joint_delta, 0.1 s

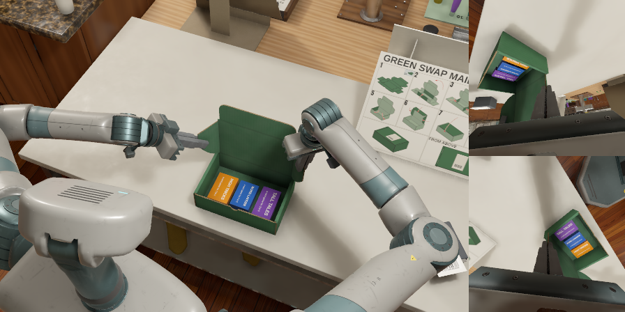R joints 76 24 -76 94 74 -87 18, 659 -51 190, 13 15 -98, -76 65 0, 2. L joints 54 63 -75 126 35 -46 45, 608 231 156, 64 -39 -67, 52 86 0, 2. Torso joints 781. Base. Camera -70 -306 1299, 49 31 -82, 52 -85 -1

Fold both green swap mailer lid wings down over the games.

R487497502553442485698498 L436427542559333292686498 B500500500
